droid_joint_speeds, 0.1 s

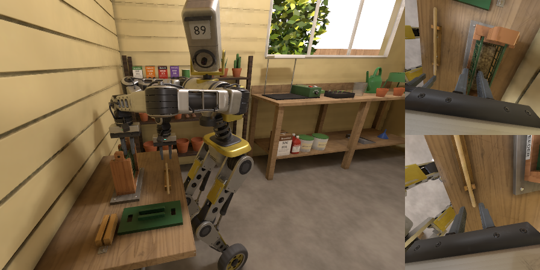R joints 96 20 -121 132 -106 65 42, 247 -65 67, 0 0 -100, 95 -30 0, 30. L joints 97 11 -100 91 97 -82 150, 422 -12 166, 0 1 -100, 95 -31 0, 20. Torso joints 350. Base. Camera 493 750 514, -46 -81 -37, -87 49 -1

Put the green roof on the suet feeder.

[0.00, 0.00, 0.00, 0.00, 0.01, 0.00, 0.00, 0.73, 0.14, 0.15, 0.14, 0.15, 0.11, -0.16, -0.21, 0.82, 0.000, 0.000, 0.000, 0.00]
